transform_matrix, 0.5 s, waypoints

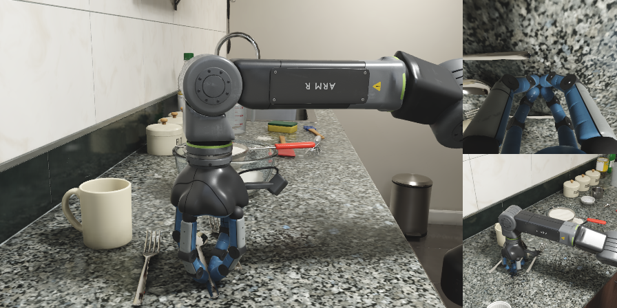R 224 632 916, 0 0 -100, -34 94 0, 9, tips 0 -12 147, 11 -1 145, -1 13 146, -14 2 146. Camera -259 973 1218, 77 -60 -23, -61 -79 1
matrix: -0.942 -0.335 0.001 0.224 -0.335 0.942 0.002 0.632 -0.002 0.002 -1.000 0.916; gripper: 0.009; thumb: 0.000 -0.012 0.147; index: 0.011 -0.001 0.145; middle: -0.001 0.013 0.146; ring: -0.014 0.002 0.146

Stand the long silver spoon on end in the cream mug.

matrix: -0.965 -0.254 -0.067 0.229 -0.260 0.958 0.118 0.636 0.034 0.131 -0.991 0.962; gripper: 0.000; thumb: 0.000 -0.007 0.144; index: 0.007 0.001 0.143; middle: 0.000 0.008 0.143; ring: -0.008 -0.002 0.143
